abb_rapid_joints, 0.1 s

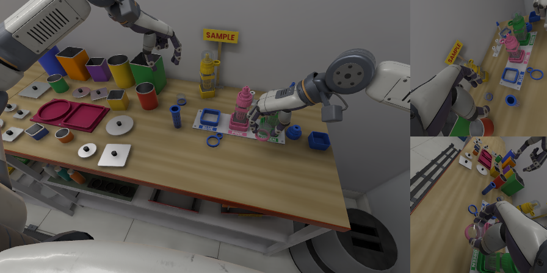R joints 95 45 -94 110 106 -53 -20, 480 -67 144, -1 0 -100, 16 99 0, 32, tips 15 23 124, 24 71 125, 6 70 125, -10 41 57, -22 41 52. L joints 85 57 -63 98 90 -75 0, 580 244 243, 1 0 -100, -77 64 0, 52, tips 15 -13 124, 24 -80 125, 7 -80 125, -10 -40 66, -21 -39 59. Torso joints 645. Base. Camera 123 17 529, 60 14 -79, 23 -97 0
T_ROB_R: MoveAbsJ [95.2,45.1,-94.1,109.7,105.8,-53.4,-20.2], vmax, fine, tool0;
T_ROB_R: g_MoveTo 32.3;
T_ROB_R: Set_thumb [15.4,23.0,124.1];
T_ROB_R: Set_index [23.7,70.5,125.1];
T_ROB_R: Set_middle [6.3,70.1,125.2];
T_ROB_R: Set_ring [-10.1,41.1,56.8];
T_ROB_R: Set_little [-21.6,41.4,51.6];
T_ROB_L: MoveAbsJ [84.6,56.8,-63.1,98.1,89.5,-75.4,0.4], vmax, fine, tool0;
T_ROB_L: g_MoveTo 51.8;
T_ROB_L: Set_thumb [14.7,-13.2,124.2];
T_ROB_L: Set_index [23.9,-80.2,125.5];
T_ROB_L: Set_middle [6.6,-79.8,125.1];
T_ROB_L: Set_ring [-9.8,-40.0,65.7];
T_ROB_L: Set_little [-21.0,-38.8,59.4];
Set_torso [644.6];
Set_base [0.0,0.0,0.0];

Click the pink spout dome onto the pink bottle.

T_ROB_R: MoveAbsJ [97.8,39.5,-92.8,101.7,107.8,-55.5,-18.8], vmax, fine, tool0;
T_ROB_R: g_MoveTo 17.7;
T_ROB_R: Set_thumb [17.7,49.7,115.3];
T_ROB_R: Set_index [21.7,55.7,121.3];
T_ROB_R: Set_middle [6.0,55.4,120.2];
T_ROB_R: Set_ring [-10.0,42.4,56.0];
T_ROB_R: Set_little [-21.0,40.8,51.8];
T_ROB_L: MoveAbsJ [84.3,56.9,-63.2,98.3,89.4,-75.0,0.4], vmax, fine, tool0;
T_ROB_L: Set_thumb [14.8,-13.3,124.2];
T_ROB_L: Set_index [23.8,-80.9,125.4];
T_ROB_L: Set_middle [6.6,-79.9,125.2];
T_ROB_L: Set_ring [-9.8,-39.9,65.7];
T_ROB_L: Set_little [-21.6,-38.9,58.9];
Set_torso [647.7];
